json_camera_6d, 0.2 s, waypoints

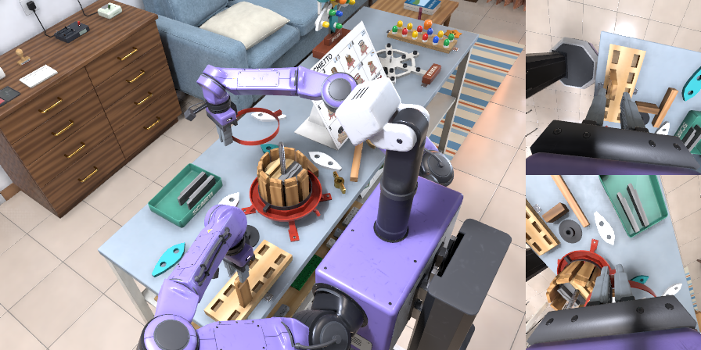R -111 -108 1410, 9 68 73, -57 -56 60, 11. L -63 247 1192, 9 68 73, -80 -39 46, 28. Base. Camera 1206, -10 -68 -73
{"right": {"position": [-0.111, -0.108, 1.410], "rotation": [-0.816, 0.471, -0.336, -0.571, -0.564, 0.597], "gripper": 0.011}, "left": {"position": [-0.063, 0.247, 1.192], "rotation": [-0.596, 0.625, -0.504, -0.797, -0.387, 0.463], "gripper": 0.028}, "base": [0.000, 0.000, 0.000]}

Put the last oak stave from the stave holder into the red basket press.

{"right": {"position": [-0.111, -0.109, 1.409], "rotation": [-0.815, 0.476, -0.330, -0.571, -0.563, 0.597], "gripper": 0.000}, "left": {"position": [-0.059, 0.271, 1.216], "rotation": [-0.597, 0.625, -0.503, -0.797, -0.388, 0.463], "gripper": 0.028}, "base": [0.000, 0.000, 0.000]}
